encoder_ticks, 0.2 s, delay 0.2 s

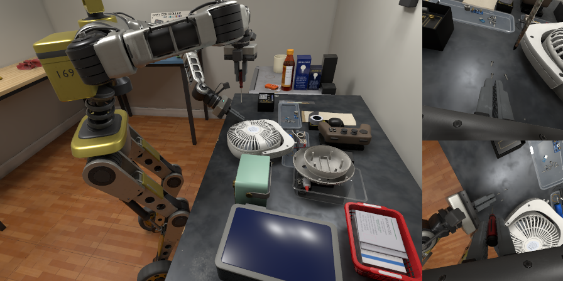R joints 98 5 -99 73 -80 84 14, 477 28 949, 1 0 -100, 80 -60 0, 14. L joints 73 29 -123 103 -10 -47 -73, 476 34 765, 71 -41 -57, -50 -87 0, 4. Torso joints 391. Base. Camera 184 -796 1271, 15 81 -57, 97 -24 -8
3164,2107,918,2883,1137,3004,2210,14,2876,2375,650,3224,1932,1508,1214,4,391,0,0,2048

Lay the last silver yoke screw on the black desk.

3190,2151,894,2897,1166,2998,2592,1,3034,2281,590,3176,2433,1598,979,0,394,0,0,2048
